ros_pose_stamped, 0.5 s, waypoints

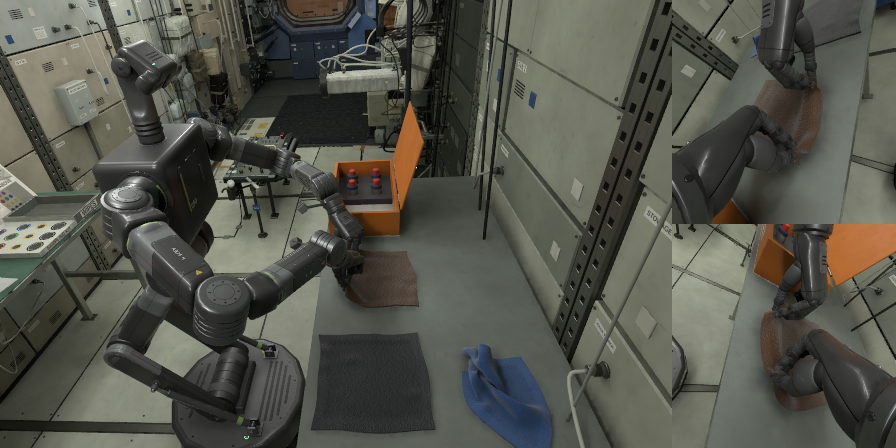R 459 -75 48, 0 0 -100, 40 92 0, 0, tips 12 36 125, 22 50 125, 8 51 127, -10 43 56, -22 42 51. L 465 55 45, 0 0 -100, -69 72 0, 2, tips 17 -32 126, 26 -48 125, 7 -49 126, -10 -43 56, -22 -42 51. Base. Camera 531 -920 797, -8 83 -55, 100 5 -7
right_pose: {position: {x: 0.4592, y: -0.0751, z: 0.0479}, orientation: {x: -0.203, y: -0.979, z: 0.001, w: 0.001}}
right_gripper: {position: 0.0000}
right_thumb: {thumb_x: 0.0122, thumb_y: 0.0356, thumb_z: 0.1246}
right_index: {index_x: 0.0224, index_y: 0.0496, index_z: 0.1250}
right_middle: {middle_x: 0.0079, middle_y: 0.0510, middle_z: 0.1266}
right_ring: {ring_x: -0.0102, ring_y: 0.0432, ring_z: 0.0559}
right_little: {little_x: -0.0220, little_y: 0.0415, little_z: 0.0509}
left_pose: {position: {x: 0.4647, y: 0.0554, z: 0.0449}, orientation: {x: -0.371, y: 0.928, z: 0.001, w: 0.002}}
left_gripper: {position: 0.0016}
left_thumb: {thumb_x: 0.0171, thumb_y: -0.0320, thumb_z: 0.1263}
left_index: {index_x: 0.0264, index_y: -0.0479, index_z: 0.1249}
left_middle: {middle_x: 0.0070, middle_y: -0.0494, middle_z: 0.1260}
left_ring: {ring_x: -0.0101, ring_y: -0.0426, ring_z: 0.0560}
left_little: {little_x: -0.0219, little_y: -0.0419, little_z: 0.0511}
base: {forward: 0.0000, left: 0.0000, turn_left: 0.000}

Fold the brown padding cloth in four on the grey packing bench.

right_pose: {position: {x: 0.4433, y: -0.0752, z: 0.0316}, orientation: {x: -0.204, y: -0.979, z: 0.003, w: 0.000}}
right_thumb: {thumb_x: 0.0179, thumb_y: 0.0615, thumb_z: 0.1142}
right_index: {index_x: 0.0202, index_y: 0.0392, index_z: 0.1204}
right_middle: {middle_x: 0.0046, middle_y: 0.0366, middle_z: 0.1185}
right_ring: {ring_x: -0.0107, ring_y: 0.0428, ring_z: 0.0555}
right_little: {little_x: -0.0216, little_y: 0.0415, little_z: 0.0508}
left_pose: {position: {x: 0.4489, y: 0.0559, z: 0.0292}, orientation: {x: -0.375, y: 0.927, z: 0.002, w: 0.000}}
left_gripper: {position: 0.0000}
left_thumb: {thumb_x: 0.0182, thumb_y: -0.0633, thumb_z: 0.1146}
left_index: {index_x: 0.0196, index_y: -0.0373, index_z: 0.1200}
left_middle: {middle_x: 0.0047, middle_y: -0.0367, middle_z: 0.1187}
left_ring: {ring_x: -0.0097, ring_y: -0.0413, ring_z: 0.0574}
left_little: {little_x: -0.0216, little_y: -0.0419, little_z: 0.0511}
base: {forward: -0.0001, left: 0.0001, turn_left: 0.000}
